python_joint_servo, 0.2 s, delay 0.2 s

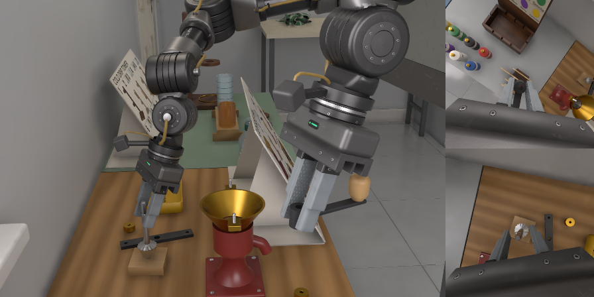R joints 81 17 -105 82 -57 -22 -44, 629 -118 114, 36 9 -93, 25 -97 1, 40. L joints 124 40 -124 133 -68 -9 9, 477 296 317, 35 7 -94, 19 -98 0, 23. Torso joints 776. Base. Camera 683 793 618, -21 -90 -38, -97 24 -3
right.servo_j([1.422, 0.305, -1.829, 1.423, -0.993, -0.385, -0.763])
right.gripper.move(0.040)
left.servo_j([2.165, 0.706, -2.165, 2.327, -1.191, -0.157, 0.153])
left.gripper.move(0.023)
torso.move(0.776)
base.move(0.000, 0.000, 0.000)

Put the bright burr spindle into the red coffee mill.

right.servo_j([1.411, 0.304, -1.832, 1.413, -0.976, -0.388, -0.775])
right.gripper.move(0.000)
left.servo_j([2.165, 0.707, -2.165, 2.327, -1.190, -0.156, 0.151])
left.gripper.move(0.000)
